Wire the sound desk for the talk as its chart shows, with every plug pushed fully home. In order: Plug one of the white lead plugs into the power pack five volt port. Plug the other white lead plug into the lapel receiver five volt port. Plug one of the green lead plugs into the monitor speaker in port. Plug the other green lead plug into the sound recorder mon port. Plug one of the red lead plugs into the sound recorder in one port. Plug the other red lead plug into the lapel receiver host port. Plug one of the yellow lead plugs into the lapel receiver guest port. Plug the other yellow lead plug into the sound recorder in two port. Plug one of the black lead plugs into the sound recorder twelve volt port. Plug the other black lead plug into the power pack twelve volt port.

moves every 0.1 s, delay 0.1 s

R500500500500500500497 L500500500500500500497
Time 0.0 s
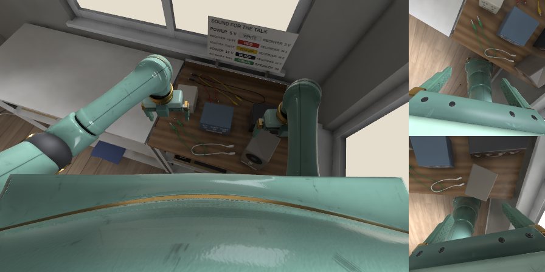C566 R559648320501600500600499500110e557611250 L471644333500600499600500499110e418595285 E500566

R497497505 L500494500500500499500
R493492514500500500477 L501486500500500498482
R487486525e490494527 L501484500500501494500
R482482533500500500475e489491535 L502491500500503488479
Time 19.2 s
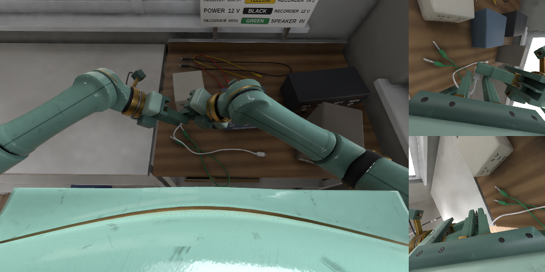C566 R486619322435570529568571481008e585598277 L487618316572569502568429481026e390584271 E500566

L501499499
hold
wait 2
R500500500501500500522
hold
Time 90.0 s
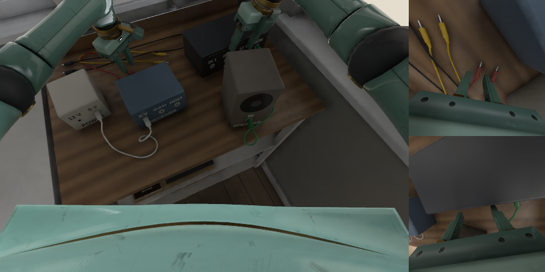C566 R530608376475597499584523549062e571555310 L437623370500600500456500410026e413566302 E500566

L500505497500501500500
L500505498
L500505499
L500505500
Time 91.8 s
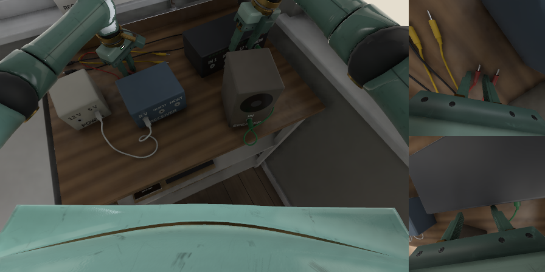C566 R530608376475597499584523549062e571555310 L437628369500600500455500411026e414568301 E500566

L500499499500500500474
hold
hold
hold
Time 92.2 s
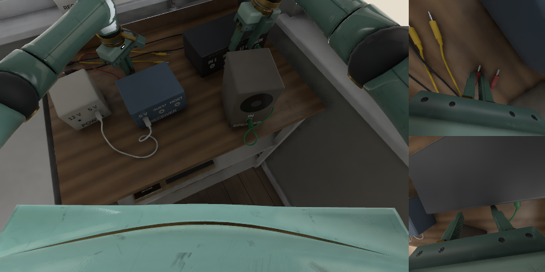C566 R530608376475597499584523549062e571555310 L437628369500600500455500411008e414568301 E500566

E505491
E518468
E535440
E545422
E543426
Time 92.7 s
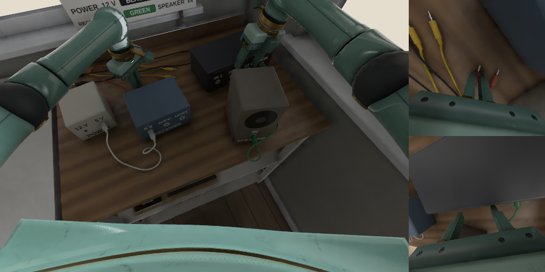C558 R541610371475597501588523542062e577557302 L448630372500600500448500415008e419570306 E505557

E529450
hold
hold
hold
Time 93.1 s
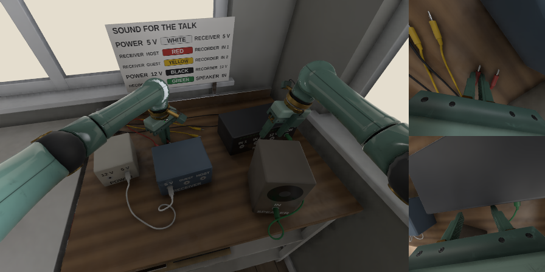C546 R557614362475597504592523531062e584560289 L465633374500600500438500422008e428574312 E512545

hold
hold
hold
L499487500
L499474501500499500500
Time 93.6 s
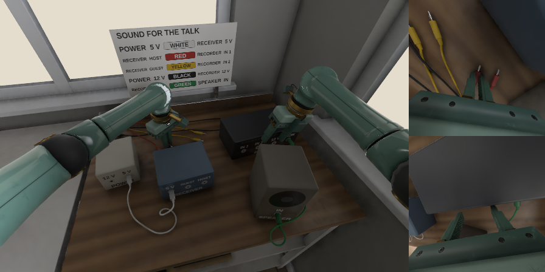C545 R558614362475597504593523530062e585560288 L466633374500600500437500422008e429574312 E513545

L496463503502494499500
L493458504504488499500
L490457507506482498500
L488458509508478497500
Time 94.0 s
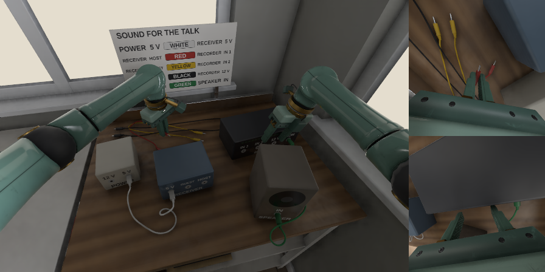C545 R558614362475597504593523530062e585560288 L464618376501600505447504415008e424569313 E513545

L486459510508476495500
L484459511508476495500
L483460512508476494500
L483460513508476493500
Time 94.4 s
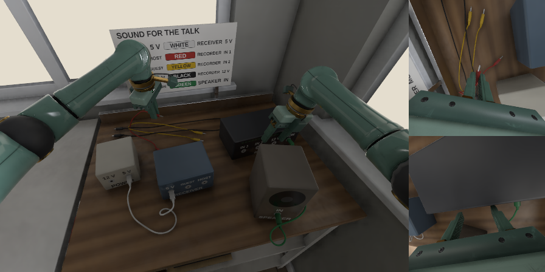C545 R558614362475597504593523530062e585560288 L458600381503598517480518404008e416563313 E513545

L482461513508477492500
L482461513508477492500
L482460513508477491500
L483460512507477490500
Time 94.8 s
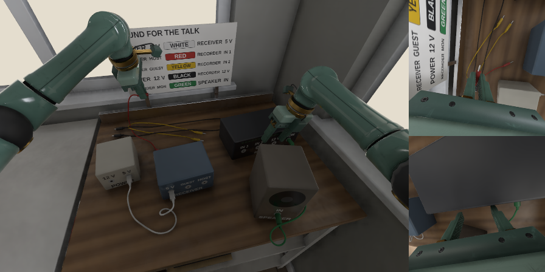C545 R558614362475597504593523530062e585560288 L450584386506595530516529406008e410556313 E513545

L484459512507477490500
L485459511507478489500
L486458510508479488500
L486457510508479487500
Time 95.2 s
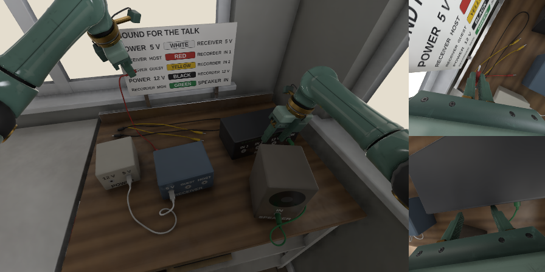C545 R558614362475597504593523530062e585560288 L443567392509590542550533420008e406550312 E513545

L487458509507479487500
L487457509506479486500
L488456509507480485500
L489457509507480485500
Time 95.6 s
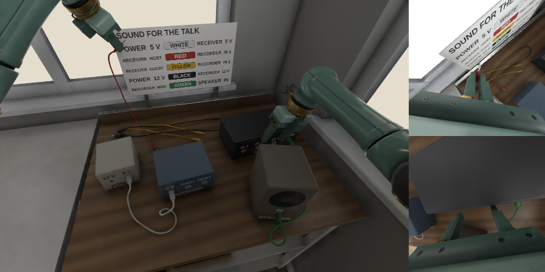C545 R558614362475597504593523530062e585560288 L438549396511583554578527443008e404543312 E513545

L489457508506480484500
L490456507506481483500
L490456507506483483500
L491459506506485485500
